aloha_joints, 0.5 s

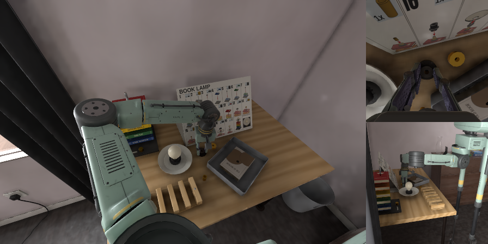R joints -21 99 101 115 -93 -76 -78, 594 -257 27, 1 0 -100, -26 -97 0, 28. Torso joints 608. Base. Head -20 44. Camera 233 -27 621, 68 -24 -70, -33 -94 0
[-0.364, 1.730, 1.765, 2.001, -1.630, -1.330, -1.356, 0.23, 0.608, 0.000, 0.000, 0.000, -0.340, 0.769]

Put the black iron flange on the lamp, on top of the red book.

[-0.376, 1.760, 1.707, 2.006, -1.680, -1.370, -1.347, 0.18, 0.608, 0.000, 0.000, 0.000, -0.340, 0.768]
